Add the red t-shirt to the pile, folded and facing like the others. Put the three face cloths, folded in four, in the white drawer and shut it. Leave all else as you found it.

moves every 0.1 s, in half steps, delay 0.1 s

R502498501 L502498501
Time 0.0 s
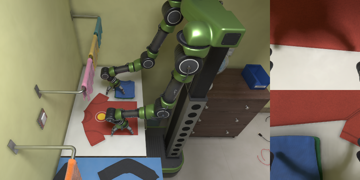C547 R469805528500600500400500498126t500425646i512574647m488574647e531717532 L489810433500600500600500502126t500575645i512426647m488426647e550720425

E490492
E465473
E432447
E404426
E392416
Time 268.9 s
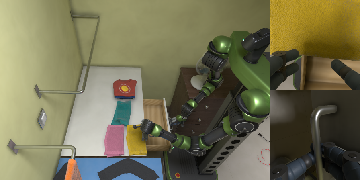C547 R593846478437577498423437499000t500502641i512502644m488503644e675762532 L528804427500600500498500600050t500534645i512467647m488467646e610774392

hold
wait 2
R508490499t500510494i500491496m500491496
R510490499t500496502i500502501m500502501
R510490499t500485503i500511502m500511502
R510492499t500478503i500519502m500519502
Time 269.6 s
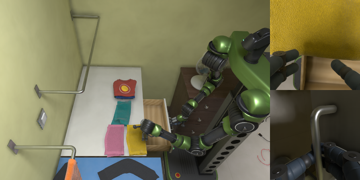C547 R593846478437577498423437499000t500499642i512504645m488505645e675761533 L528804427500600500498500600050t500534645i512467647m488467646e610774392

R510494499t500479503i500518501m500519501
R508496499t500487501i500513500
Ri500506500m500505500
R504494502i500502500
R505484510t500499500m500499500
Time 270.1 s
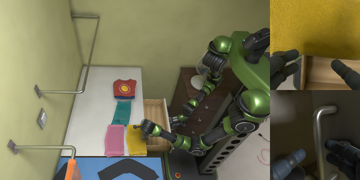C547 R595845478437577498423437499032t500476645i512524646m488525646e674760535 L528804427500600500498500600050t500534645i512467647m488467646e610773392

R507470519
R508458525
R506450528
R504446526
R502444524
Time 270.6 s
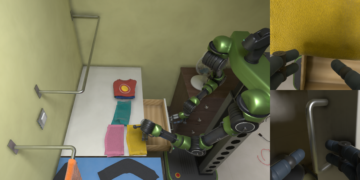C547 R596838482437577498423437499032t500475645i512524646m488524646e683757533 L528804427500600500498500600050t500534645i512467647m488467646e610774392

R502444522498502500500
R498444520496506500500
R494444521494508502500
R485444519492512503500
R477442518490514505500
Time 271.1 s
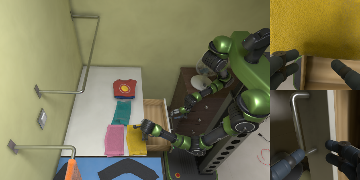C547 R595827486437577498423437503032t500475645i512524646m488524646e694753523 L528804427500600500498500600050t500534645i512467647m488467646e610773392

R471442516488514505500
R465444517488514505500
R461448515488514503500
R457454511488514503500
R456460507488514503500
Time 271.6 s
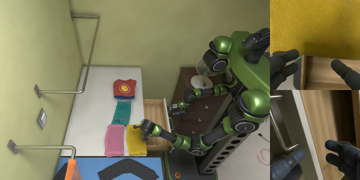C547 R588816490435576498425436516032t500475645i512524646m488524646e696755504 L529804427500600500498500600050t500534645i512467647m488467646e610773392

R456466503486516501500
R458472501486520497500
R458476499483522493500
R456478499483524491500
R454480499483526489500
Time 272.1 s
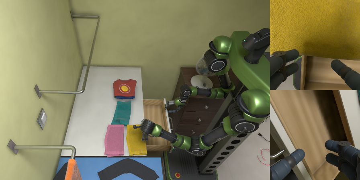C547 R579809490436576499427439532032t500475645i512524646m488524646e687762497 L528804427500600500498500600050t500534645i512467647m488467646e610774392

R452480498483526489500
R450482498483526489500
R448482498483526489500
R446484498483526489500
R444482498483526489500
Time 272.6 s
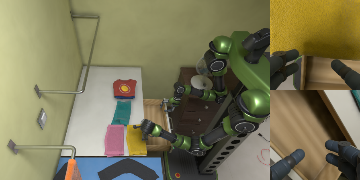C547 R570806490441581501430448549032t500475645i512524646m488524646e676769495 L528804427500600500498500600050t500534645i512467647m488467646e610774392

R442484498483526489500
R438486499483526489500
R438488499481526489500
R436488497481526489500
R434490497481526489500
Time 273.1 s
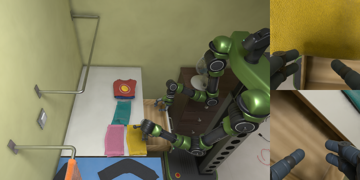C547 R558804490448585501437461567032t500475645i512524646m488524646e658775495 L528804427500600500498500600050t500534645i512467647m488467646e610774392

R432490497483526489500
R436494499485524491500
R442494498485522491500
R454496499489518493500
R466496499492512495500
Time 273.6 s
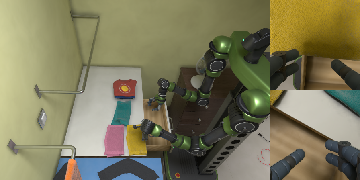C547 R545802489454589500448474581032t500475645i512524646m488524646e642778496 L528804427500600500498500600050t500534645i512467647m488467646e610774392

R480498498
R490498499498504500500
hold
hold
hold
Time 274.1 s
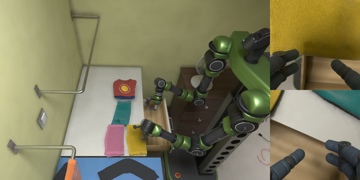C547 R540802489457590499453478585032t500475645i512524646m488524646e637778496 L528804427500600500498500600050t500534645i512467647m488467646e610774392

B501500500
B508500501
B521499501
B532499502
B534499502
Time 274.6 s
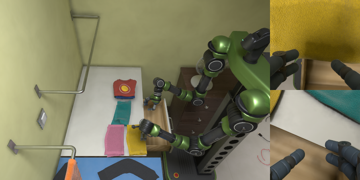C547 R533802489456590499453477585032t500475645i512524646m488524646e629778497 L522803427499600500497500600050t500534645i512467647m488467646e602774392

B527499502
B513499501
hold
hold
hold
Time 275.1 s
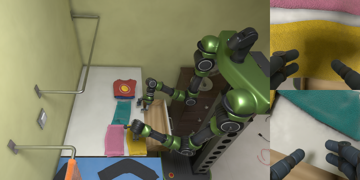C547 R526802489456590499452478585032t500475645i512524646m488524646e622778496 L515803426499600500497500600050t500534645i512467647m488467646e596774392

hold
hold
hold
hold
hold
